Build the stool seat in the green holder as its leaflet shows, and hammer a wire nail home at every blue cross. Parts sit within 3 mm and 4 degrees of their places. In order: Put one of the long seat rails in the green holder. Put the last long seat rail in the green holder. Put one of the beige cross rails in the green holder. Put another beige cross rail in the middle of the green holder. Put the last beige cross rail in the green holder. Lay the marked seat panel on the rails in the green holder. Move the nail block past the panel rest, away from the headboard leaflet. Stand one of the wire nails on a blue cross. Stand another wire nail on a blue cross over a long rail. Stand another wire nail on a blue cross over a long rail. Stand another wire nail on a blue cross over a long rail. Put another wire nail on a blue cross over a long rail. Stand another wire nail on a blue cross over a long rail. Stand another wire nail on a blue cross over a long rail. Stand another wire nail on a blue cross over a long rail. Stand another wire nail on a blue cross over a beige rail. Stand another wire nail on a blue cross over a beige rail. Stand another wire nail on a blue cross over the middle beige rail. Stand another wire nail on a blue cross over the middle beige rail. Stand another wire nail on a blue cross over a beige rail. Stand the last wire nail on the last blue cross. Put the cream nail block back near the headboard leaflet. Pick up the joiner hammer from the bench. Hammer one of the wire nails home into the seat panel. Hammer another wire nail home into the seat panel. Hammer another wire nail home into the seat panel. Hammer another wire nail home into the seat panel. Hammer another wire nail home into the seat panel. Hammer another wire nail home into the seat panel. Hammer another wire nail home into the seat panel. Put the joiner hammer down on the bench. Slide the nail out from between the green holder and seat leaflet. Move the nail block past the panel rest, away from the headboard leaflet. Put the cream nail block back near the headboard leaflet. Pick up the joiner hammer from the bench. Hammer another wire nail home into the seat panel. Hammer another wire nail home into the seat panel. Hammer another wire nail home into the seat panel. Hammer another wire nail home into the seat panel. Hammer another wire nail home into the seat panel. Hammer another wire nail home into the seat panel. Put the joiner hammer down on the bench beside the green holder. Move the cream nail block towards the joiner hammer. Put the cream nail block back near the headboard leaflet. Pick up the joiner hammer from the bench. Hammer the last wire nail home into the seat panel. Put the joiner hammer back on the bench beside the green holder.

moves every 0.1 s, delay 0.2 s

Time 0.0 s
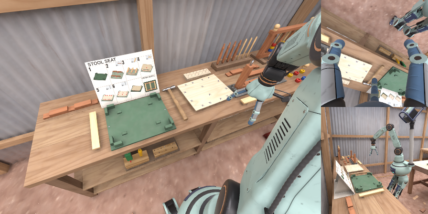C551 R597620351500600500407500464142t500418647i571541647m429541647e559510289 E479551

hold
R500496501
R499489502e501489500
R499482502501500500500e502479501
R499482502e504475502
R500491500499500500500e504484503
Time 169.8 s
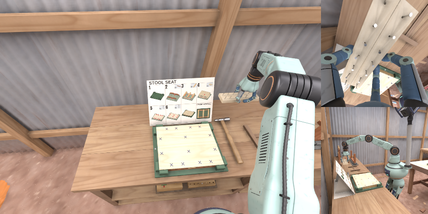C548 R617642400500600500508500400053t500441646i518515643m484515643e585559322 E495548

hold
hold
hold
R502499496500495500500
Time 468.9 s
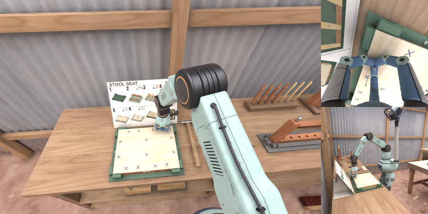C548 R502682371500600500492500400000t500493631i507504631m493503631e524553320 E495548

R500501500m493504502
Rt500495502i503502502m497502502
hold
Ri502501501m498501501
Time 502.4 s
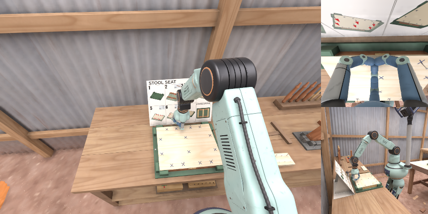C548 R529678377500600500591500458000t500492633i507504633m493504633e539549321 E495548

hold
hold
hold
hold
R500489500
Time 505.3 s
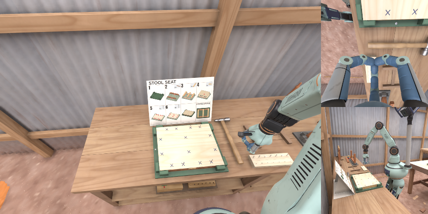C548 R607652328499600501539500592000t500492633i507504633m493504633e576519288 E495548

R523527485500486499500
R513528493500492499500
R504522498
R500512499
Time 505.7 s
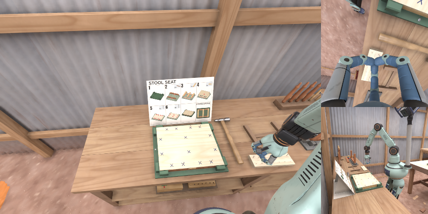C548 R619660320499600500515500599000t500492633i507504633m493504633e586522288 E495548

hold
hold
hold
hold
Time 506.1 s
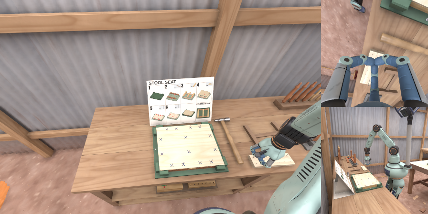C548 R620665320500600500514500599000t500492633i507504633m493504633e589526291 E495548

B500497500
B500493500
B500488500
B500483500
B500478501
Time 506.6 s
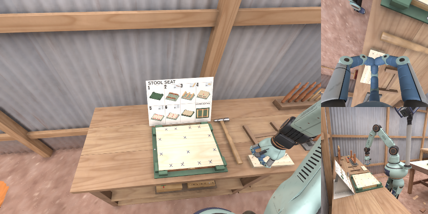C548 R620665320500600500514500599000t500492633i507504633m493504633e590526291 E495548

B500474501
B499471500
B499469500
B500466501
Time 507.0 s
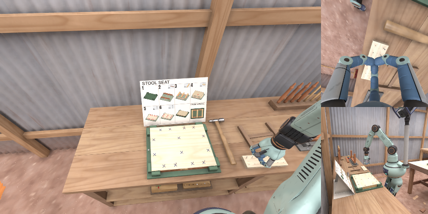C548 R620665320500600500514500599000t500492633i507504633m493504633e587526291 E495548

B500465501
B500463500
B499463500
B499464501
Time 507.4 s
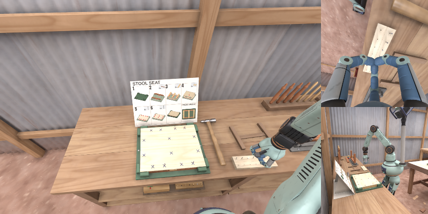C548 R620665320500600500514500599000t500492633i507504633m493504633e587526291 E495548

B500465501
B500467500
B500470500
B500473501
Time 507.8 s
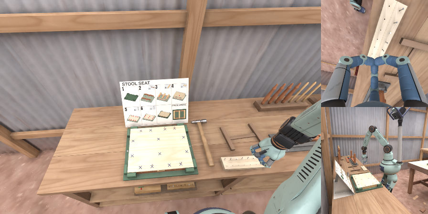C548 R620665320500600500514500599000t500492633i507504633m493504633e587526291 E495548

B499477501
B499481500
B500486500
B500490500
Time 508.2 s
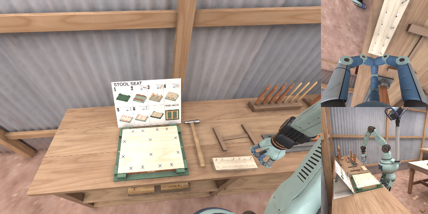C548 R619665320500600500514500599000t500492633i507504633m493504633e588526291 E495548

hold
hold
hold
hold
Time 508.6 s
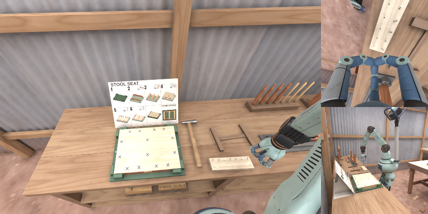C548 R619665320500600500514500599000t500492633i507504633m493504633e589526291 E495548

hold
R500501499502500503500
R500502499505500506500
R501503499508500510500
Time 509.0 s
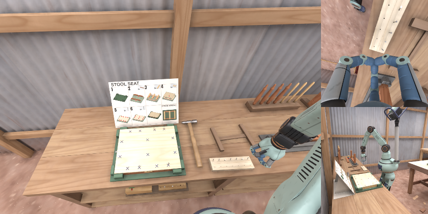C548 R619665320500600501514499599000t500492633i507504633m493504633e589526291 E495548

R501504499510500512500
R501504499512500513500
R501504499513500514500
R501504500513500514500
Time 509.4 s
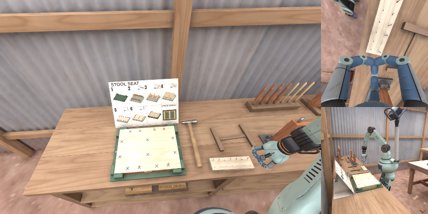C548 R619666320484598513515490598000t500492633i507504633m493504633e595528288 E495548

R501504500512500514500
R501504499512500514500
R501505499512500514500
R501505499513500514500
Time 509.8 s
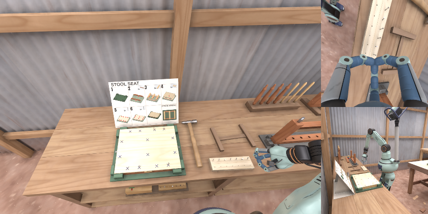C548 R619668320465589530519476595000t500492633i507504633m493504633e606533285 E495548

R500505499513500514500
R500505499512500514500
R501505499512500514500
R501505499512500515500
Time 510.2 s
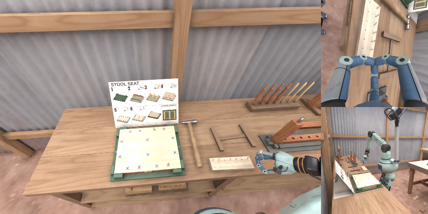C548 R619669320447572544525463590000t500492633i507504633m493504633e617543282 E495548

R500506499512500515500
R500506499512500514500
R500506499512501514500
R500506499512501514500
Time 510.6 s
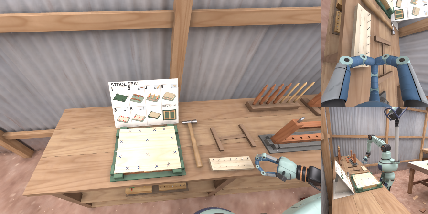C548 R618671320433550555534455582000t500492633i507504633m493504633e628557279 E495548

R500506499512500513500
R500505499511500513500
R499506500510500511500
R499509500507500508500
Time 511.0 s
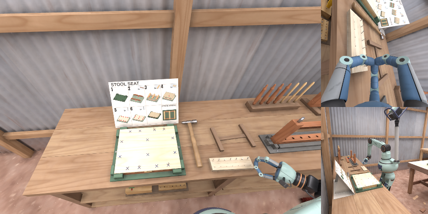C548 R618673320426525562544449574000t500492633i507504633m493504633e636573277 E495548

R499511500504501505500
R500512500
R500512500t500503498i495497497m504498497
R500508500500500500500t500502499i496498498m503499498
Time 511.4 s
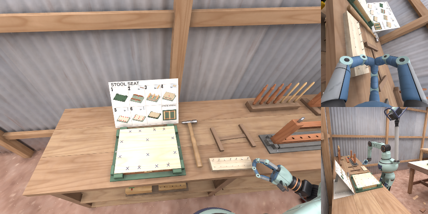C548 R618676320424512564550448569000t500492632i507504633m494503633e639585276 E495548

hold
hold
hold
hold
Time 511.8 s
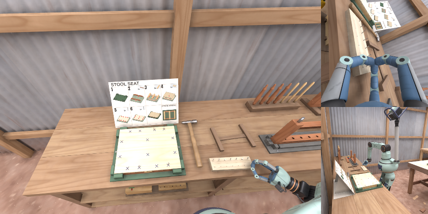C548 R618679320424511564550448569000t500492633i507504633m493503633e639589276 E495548

R500501501502500502500
R500502501503500504500
R501503501503500504500
R501503501503500503500
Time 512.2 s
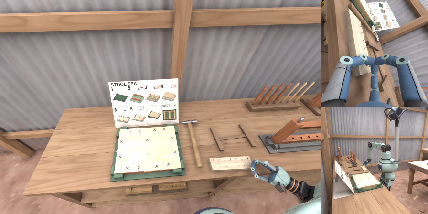C548 R618679320424509564551448568000t500492633i507504633m494503633e639590276 E495548

R500503501502500502500
R500503500
R500502500
hold
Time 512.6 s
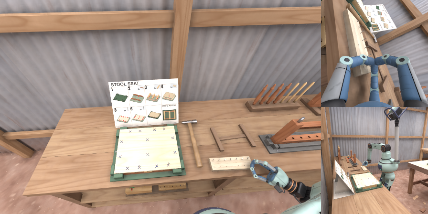C548 R618680321423504564553447567000t500492633i507504633m494503633e640595276 E495548

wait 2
Ri496498497m504498498
hold
Rt500503498
hold
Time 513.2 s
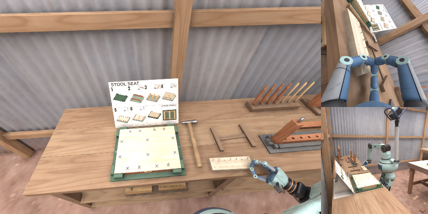C548 R618681321423504564553447566000t500492633i507504633m494503633e640596276 E495548

Rm504498497
hold
Ri495497497
hold
R499500499
R499501499
hold
R500501500
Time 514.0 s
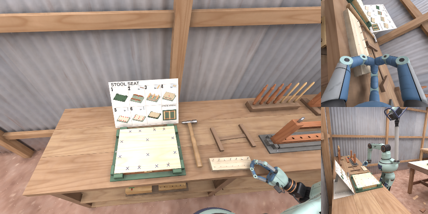C548 R618681320423504564553447566000t500492633i507504633m494503633e640596276 E495548

R500501500i495497496
R500502500t500504497
R500502500
Ri494497496m505497496
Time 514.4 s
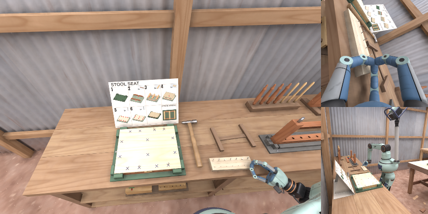C548 R618681320423504564553447566000t500492633i507504633m494503633e640596276 E495548

hold
hold
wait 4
R500501500
hold
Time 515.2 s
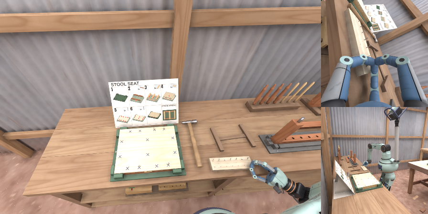C548 R618682320423504564553447566000t500492633i507504633m494503633e640596276 E495548

R500501500
R500502500
hold
hold
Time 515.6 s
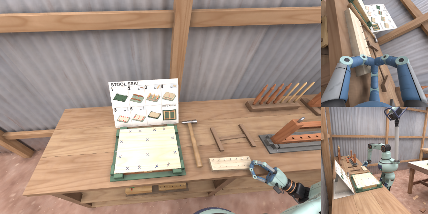C548 R618682320423504564553447566000t500493633i506503633m494503632e640597276 E495548

hold
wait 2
Rt500502499i498499498m502498498
Rt500500501i499500500m501500500
Rt500498500i502501500m498501500
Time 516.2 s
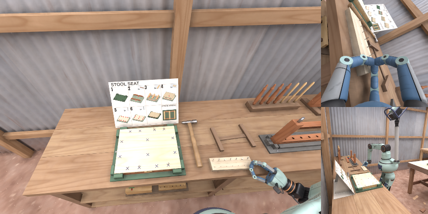C548 R618682320423504564553447566000t500493632i506503633m494503632e640597276 E495548

Rt500495500i504502500m496502500
Rt500493500i507504500m493504500
Ri505503500
Rm497502500
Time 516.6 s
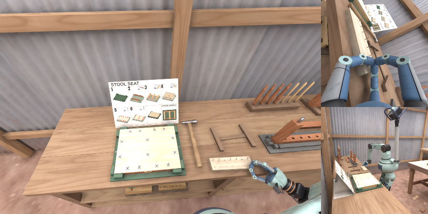C548 R618682320423504564553447566004t500490633i508505633m492505632e640597276 E495548

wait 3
R501500499
R502500498
R504499497
R506498495
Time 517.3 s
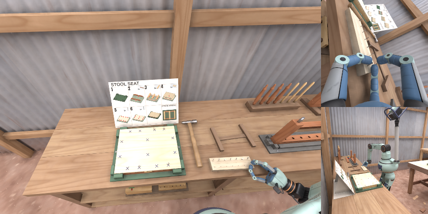C548 R618682320423504564553447566013t500486633i512507633m488507632e640597276 E495548

R507497494
R507495494
R506495496
hold
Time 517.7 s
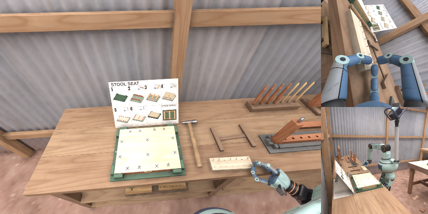C548 R620682318423504564553448566013t500486633i512507633m488507632e640597274 E495548

hold
hold
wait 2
R500489500
R500476500t500498500i501501500m499501500
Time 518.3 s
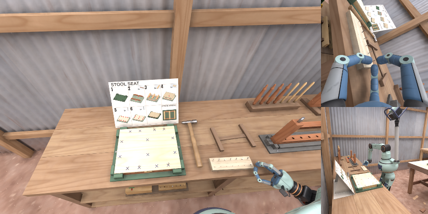C548 R622680317423504564553447566013t500486633i512507633m488507632e641596273 E495548

R499463499
R497458499497498499500t500499500
R487475500488492496500
R476498501478487492500
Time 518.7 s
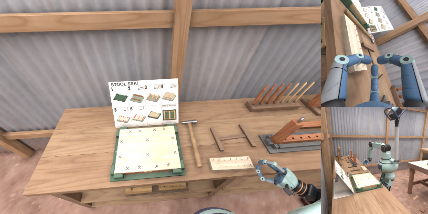C548 R622671317424504564553447566015t500484633i513508633m487508632e640587273 E495548

R474509499474485489500
R477511496474485486500
R482510493475486483500
R487509491476488480500
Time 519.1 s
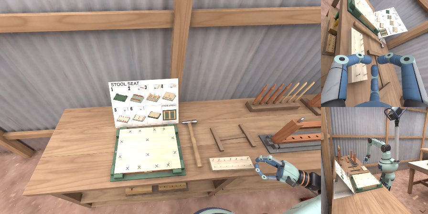C548 R613667316417528547536464586015t500484633i513508633m487508632e634569279 E495548

R493507491478489477500
R498504492480490475500
R504500495483491472500
R509496498487492470500
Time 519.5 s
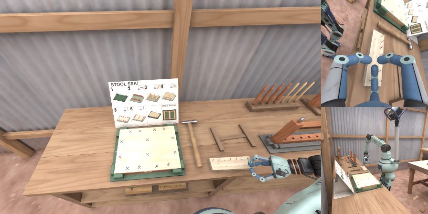C548 R608672312422559520515487598015t500484633i513508633m487508632e621553287 E495548

R514491505492493468500
R516486511497493468500
R516482520502493468500
R514485525506494470500
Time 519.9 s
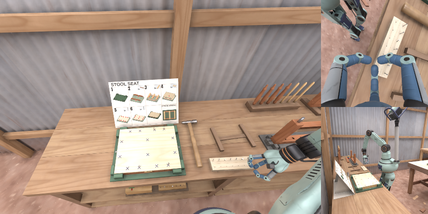C548 R612671310459591495501506600015t500484633i513508633m487508632e605537291 E495548

R508506518505496480500
R503529508503499492500
R502534503501500498500
R501525500
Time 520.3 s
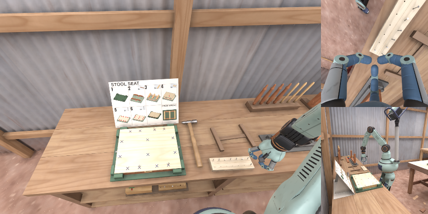C548 R619668319498600499494501600015t500484633i513508633m487508632e591528293 E495548

R499512499
hold
R500500500
hold
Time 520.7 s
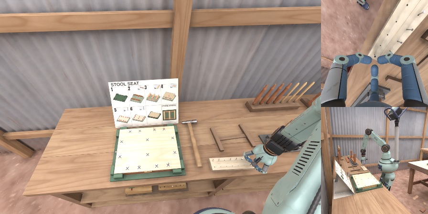C548 R619679320500600500494500600015t500484633i513508633m487508632e595535298 E495548

hold
hold
R500506500
R501512500
R501513500
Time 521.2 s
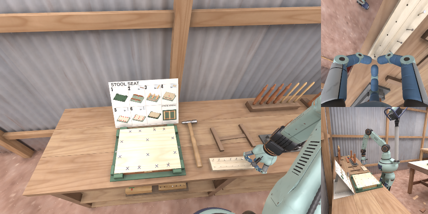C548 R619679320500600500494500600015t500484633i513508633m487508632e595535298 E495548

R501512500
R500511500
R500510500
R500506500
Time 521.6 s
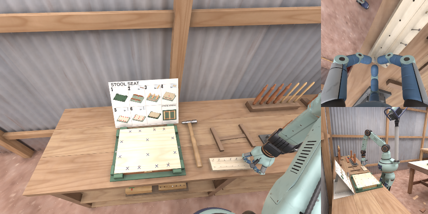C548 R619684320500600500494500600015t500484633i513508633m487508632e597539300 E495548

hold
hold
Rt500505500i495497500m504497500
hold
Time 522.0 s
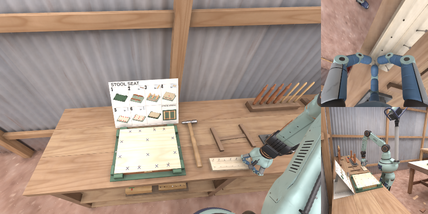C548 R619687320500600500494500600015t500484633i513508633m487508632e599542302 E495548

Rt500505500m504497500
Rt500505500i495497499m504497500
Rt500505500i495497499m504498500
Rt500505500m505498500
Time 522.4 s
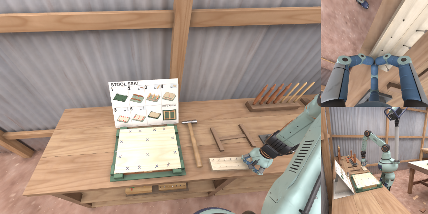C548 R619687320500600500494500600006t500489633i509506633m490506633e599542302 E495548

Rt500500499i500499499m501500499
Rt500507494i491494491m510494491
Rt500514487i482489481m518490481
Rt500519483i476486474m524487474
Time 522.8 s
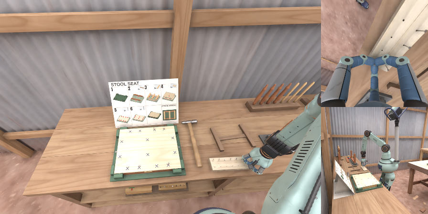C548 R619687320500600500494500600000t500492633i507504633m493504633e599542302 E495548

Rt500517485i478487476m522488476
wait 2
Rt500509493i487493489m513493489
Rt500499500i499500500m501500500
Rt500498500i502501500m498501500
Rt500496500i504502500m496502500
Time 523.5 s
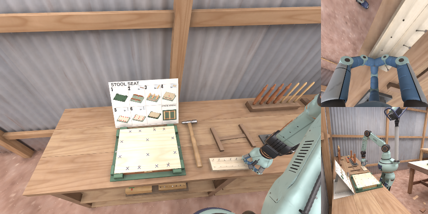C548 R619687320500600500494500600000t500494631i505503631m494503631e599542302 E495548

Rt500494500i506503500m495503500
Ri505503501m495503501
Rm497502501
hold
